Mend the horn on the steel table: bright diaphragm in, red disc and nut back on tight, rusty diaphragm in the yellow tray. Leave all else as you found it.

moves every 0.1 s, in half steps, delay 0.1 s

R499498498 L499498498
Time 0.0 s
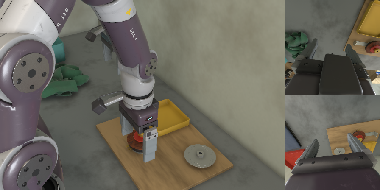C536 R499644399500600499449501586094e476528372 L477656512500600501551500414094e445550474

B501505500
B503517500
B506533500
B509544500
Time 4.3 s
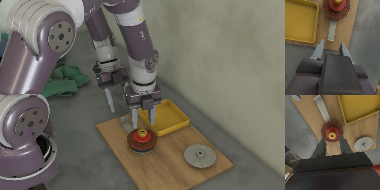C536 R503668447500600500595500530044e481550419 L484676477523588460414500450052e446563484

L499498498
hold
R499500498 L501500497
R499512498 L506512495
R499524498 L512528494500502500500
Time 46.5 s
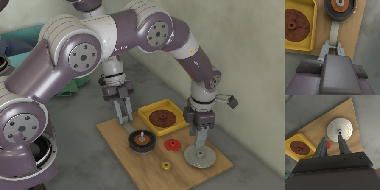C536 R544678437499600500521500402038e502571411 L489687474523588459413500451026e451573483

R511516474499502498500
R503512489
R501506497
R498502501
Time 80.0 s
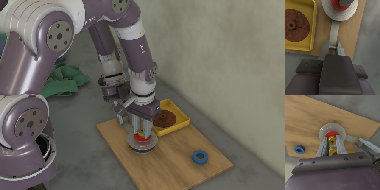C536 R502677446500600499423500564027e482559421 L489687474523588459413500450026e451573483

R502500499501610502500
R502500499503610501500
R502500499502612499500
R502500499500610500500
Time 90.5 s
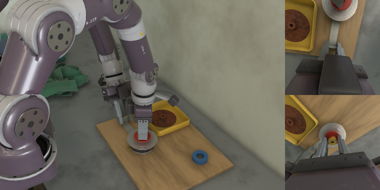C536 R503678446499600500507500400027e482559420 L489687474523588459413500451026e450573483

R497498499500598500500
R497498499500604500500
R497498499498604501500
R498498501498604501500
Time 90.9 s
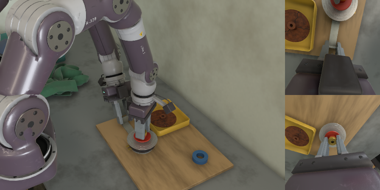C536 R503678446500600500451500413027e482559420 L489687474524588459413500451026e450573483

R498498501500604500500
R498498501500604500500
R500498500500602500500
R500498500500604500500
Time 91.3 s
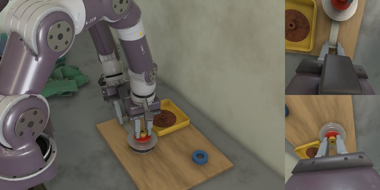C536 R503678446500600500404500473027e482559421 L489687474523588459413500451026e450573483

R500498500500604500500
R501498502500604500500
R501498502501604502500
R501498502500604500500
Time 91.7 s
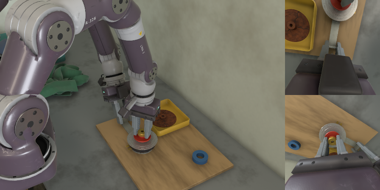C536 R502678446500600499413500549027e482559421 L489687474523588459413500450026e451573483

R501498502502604499500
R502498499502604499500
R502498499502604499500
R502498499502604499500
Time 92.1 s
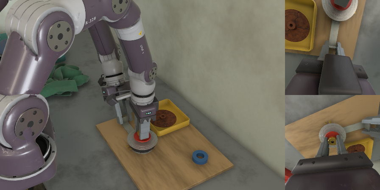C536 R502678446500600499473501596027e482560421 L489687474523588459413500451026e451573483

R502498499502604499500
R502498499502604499500
R504498498502604499500
R504498498502604499500
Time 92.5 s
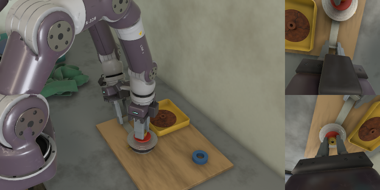C536 R502678447500600499549501587027e482560421 L489687474523588459413500451026e450573483

R501498497500606500500
R498498501500604500500
R498498501500596500500
R500498500500582500500
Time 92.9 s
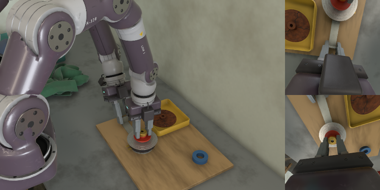C536 R503678446499600499596501530027e482560421 L489687474523588459413500451026e451573483

R500498500500550500500
hold
R500498500501504497500
hold
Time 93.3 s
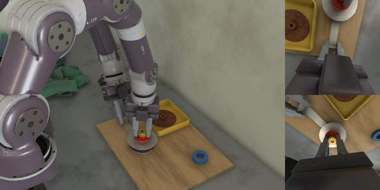C536 R503678446499600499600501491027e482560421 L489687474523588459413500451026e450573483

hold
R502498499500502500523 L497498499501498502524
hold
L499498498500500500500
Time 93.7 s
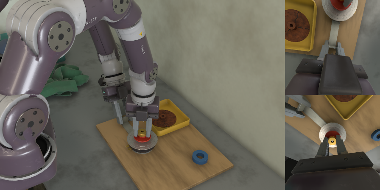C536 R503678446499600499600501491029e482560421 L489687474523588459413500450041e450573483

hold
R496496497 L497496499
R496482497 L494482505
R496466497502498499530 L489466514500500500530
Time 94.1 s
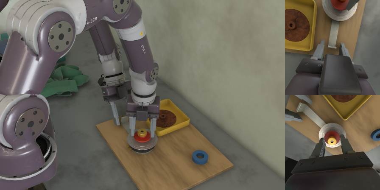C536 R503678447500600499600500490050e482559421 L489687474523588459413500450050e450573483

R495444494 L486444525
R492428488500498500500 L481428532
R485426480498496501500 L479420533
R479434473498494501500 L480426531
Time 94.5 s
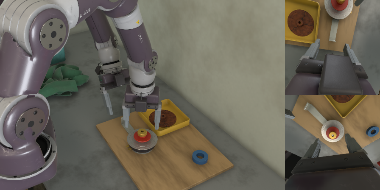C536 R502667445500600500600500491080e479550416 L486676479524588459413500450080e445564485

R481450476500494500500 L485442523
R486468482500496500500 L490462516
R493484490 L495482507
L498494501
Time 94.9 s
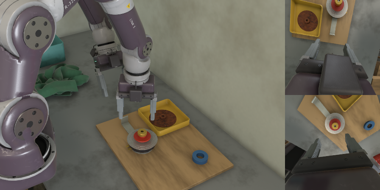C536 R498656441500600500600500495080e474541410 L482664485524588459413500450080e440554486

hold
hold
L499498498
hold
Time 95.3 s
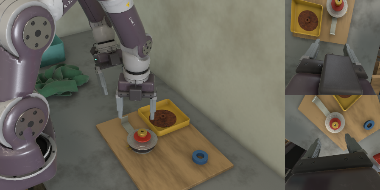C536 R498656441500600500600500495080e473541410 L482663485523588459413500450080e439554486

hold
hold
hold
hold
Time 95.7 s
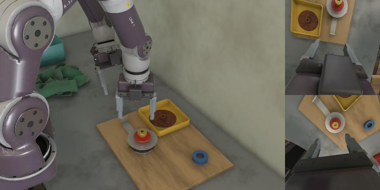C536 R498656441500600500600500495080e473541410 L482663485523588459413500450080e439554486

hold
hold
hold
hold
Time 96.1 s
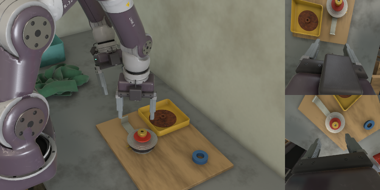C536 R498656441500600500600500495080e473541410 L482663485523588459413500450080e439554486

done
